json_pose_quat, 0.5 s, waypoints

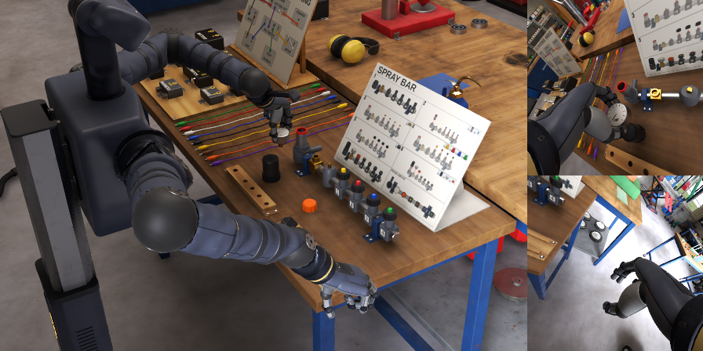R 337 -467 982, 1 0 -100, 98 -18 0, 48, tips 15 15 125, 24 78 125, 6 78 126, -10 40 66, -21 39 59. L 533 180 1000, 0 0 -100, -80 -60 0, 44, tips 14 -16 124, 24 -75 125, 6 -75 125, -10 -43 56, -22 -42 51. Base. Camera -232 -1348 1985, 35 76 -55, 89 -45 -5
{"right": {"position": [0.337, -0.467, 0.982], "rotation": [0.000, 0.768, 0.641, 0.004], "gripper": 0.048, "thumb": [0.015, 0.015, 0.125], "index": [0.024, 0.078, 0.125], "middle": [0.006, 0.078, 0.126], "ring": [-0.010, 0.040, 0.066], "little": [-0.021, 0.039, 0.059]}, "left": {"position": [0.533, 0.180, 1.000], "rotation": [0.000, -0.895, 0.445, 0.001], "gripper": 0.044, "thumb": [0.014, -0.016, 0.124], "index": [0.024, -0.075, 0.125], "middle": [0.006, -0.075, 0.125], "ring": [-0.010, -0.043, 0.056], "little": [-0.022, -0.042, 0.051]}, "base": [0.000, 0.000, 0.000]}

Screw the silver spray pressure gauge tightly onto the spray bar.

{"right": {"thumb": [0.015, 0.016, 0.125], "index": [0.024, 0.077, 0.125]}, "left": {"position": [0.611, 0.130, 0.980], "rotation": [0.001, -0.922, 0.387, -0.002], "gripper": 0.029, "thumb": [0.016, -0.028, 0.123], "index": [0.023, -0.069, 0.124], "middle": [0.006, -0.069, 0.123], "ring": [-0.010, -0.043, 0.055]}}
